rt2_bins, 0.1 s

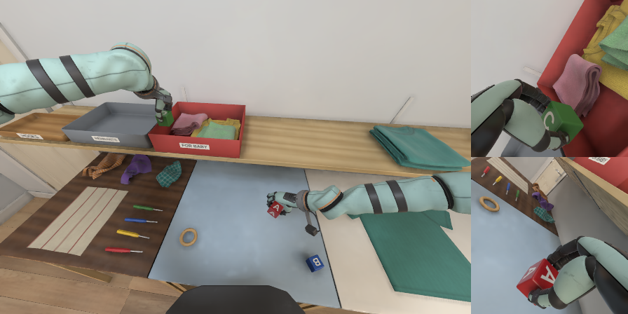R 397 -146 168, 11 15 -98, 60 78 19, 35, tips 13 13 104, 18 60 106, 3 60 105. L 585 238 440, 8 22 -97, -99 12 -6, 35, tips 13 -15 104, 18 -62 105, 3 -63 105. Base. Head 0 40. Camera 105 0 698, 73 0 -68, 0 -100 0

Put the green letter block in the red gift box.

0 128 128 128 128 128 128 192 128 128 128 128 127 127 128 128 128 129 129 125 128 128 128 192 128 128 128 128 128 128 128 128 128 128 128 128 128 128
